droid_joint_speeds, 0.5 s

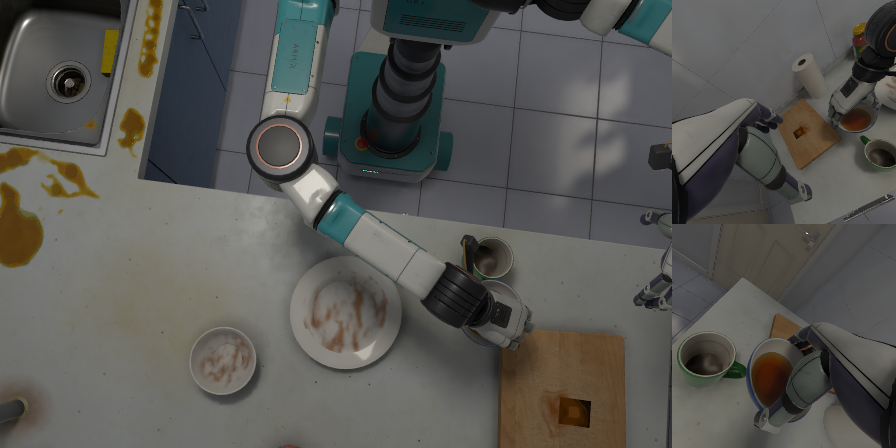R joints 94 7 -87 70 100 -57 -19, 565 164 159, -1 0 -100, 19 98 0, 93, tips 17 -13 120, 21 109 116, 4 108 122, -13 105 119, -29 99 100. L joints 106 68 -61 111 83 -98 40, 480 310 380, 0 0 -100, -100 0 0, 93, tips 15 10 122, 21 -103 119, 4 -105 123, -13 -106 119, -28 -102 98. Torso joints 365. Camera 614 -107 1157, -16 -1 -99, -13 99 1

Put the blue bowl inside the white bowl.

[0.05, 0.06, -0.07, 0.22, -0.18, 0.11, 0.18, 0.02, 0.000, 0.000, 0.000, 0.000, 0.000, 0.000, 0.000, 0.000, 0.000, 0.000, 0.000, 0.000, 0.000, 0.000, 0.000, 0.00, 0.00, 0.00, 0.00, 0.00, 0.00, 0.00, 0.00, 0.000, 0.000, 0.000, 0.000, 0.000, 0.000, 0.000, 0.000, 0.000, 0.000, 0.000, 0.000, 0.000, 0.000, 0.000, 0.000]
